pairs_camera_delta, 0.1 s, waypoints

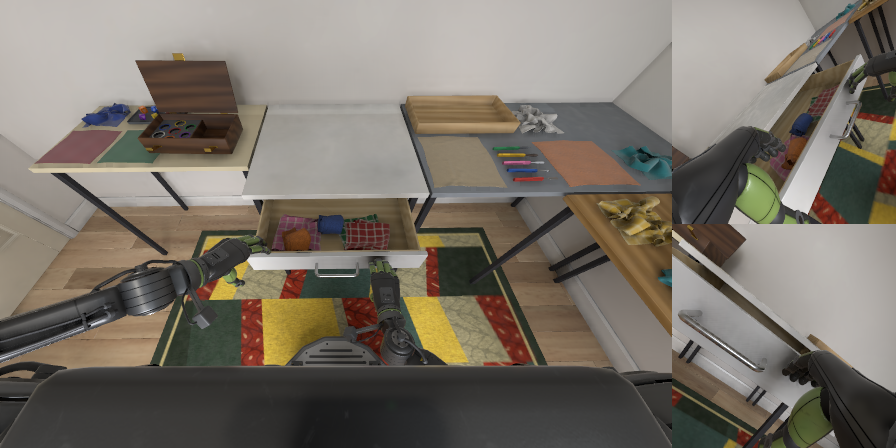R 115 172 692, -1 3 100, -2 -100 3, 83, tips 15 -3 125, 21 96 126, 4 95 125, -12 97 121, -27 96 107. L -210 107 570, 15 37 92, -56 80 -23, 83, tips 15 2 124, 21 -96 126, 4 -96 125, -12 -96 122, -28 -97 106. Base. Head 0 55. Camera 1363, 0 -57 -82

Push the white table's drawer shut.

R: position x=+0 y=-18 z=+15 rotation rx=-1.5 ry=+0.6 rz=-0.4 grip=+1 thumb thumb_x=+0 thumb_y=+1 thumb_z=+0 index index_x=+0 index_y=+0 index_z=+0 middle middle_x=+0 middle_y=+3 middle_z=+0 ring ring_x=+0 ring_y=+0 ring_z=+0 little little_x=+0 little_y=+0 little_z=+0 | L: position x=+1 y=+0 z=+0 rotation rx=+0.0 ry=-0.5 rz=-0.2 grip=-1 thumb thumb_x=+0 thumb_y=-1 thumb_z=+0 index index_x=+0 index_y=+0 index_z=+0 middle middle_x=+0 middle_y=+0 middle_z=+0 ring ring_x=+0 ring_y=+0 ring_z=+0 little little_x=+0 little_y=+0 little_z=+0 | base forward=+0 left=+0 turn_left=+0.0 | head pan=-0.2 tilt=+0.0
